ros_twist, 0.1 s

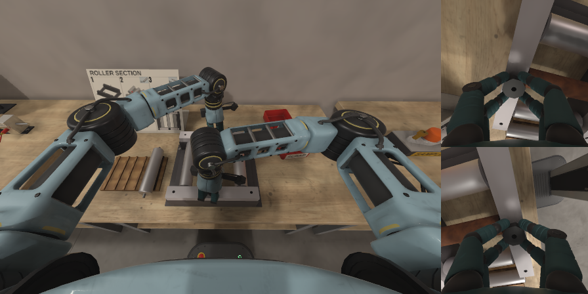R 307 26 125, 0 0 -100, -97 23 0, 13, tips 19 -15 129, 19 14 129, -19 16 130, -19 -16 130. L 562 24 125, 0 0 -100, -97 -24 0, 12, tips 19 13 131, 19 -16 131, -19 -16 131, -19 15 130. Base. Head 0 53. Camera 131 -1 584, 60 0 -80, 0 -100 0

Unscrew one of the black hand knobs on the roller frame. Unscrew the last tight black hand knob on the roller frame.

right_twist: {linear: {x: 0.000, y: 0.005, z: 0.000}, angular: {x: 0.00, y: 0.01, z: 2.24}}
right_gripper: {position: 0.000}
right_thumb: {thumb_x: 0.000, thumb_y: 0.000, thumb_z: 0.000}
right_index: {index_x: 0.000, index_y: 0.000, index_z: 0.000}
right_middle: {middle_x: 0.000, middle_y: 0.000, middle_z: 0.000}
right_ring: {ring_x: 0.000, ring_y: 0.000, ring_z: 0.000}
left_twist: {linear: {x: 0.000, y: 0.000, z: 0.000}, angular: {x: 0.00, y: 0.01, z: 2.25}}
left_gripper: {position: 0.000}
left_thumb: {thumb_x: 0.000, thumb_y: 0.000, thumb_z: 0.000}
left_index: {index_x: 0.000, index_y: 0.000, index_z: 0.000}
left_middle: {middle_x: 0.000, middle_y: 0.000, middle_z: 0.000}
left_ring: {ring_x: 0.000, ring_y: 0.000, ring_z: 0.000}
cmd_vel: {linear: {x: 0.000, y: 0.000}, angular: {z: 0.00}}
head: {pan: 0.00, tilt: 0.00}
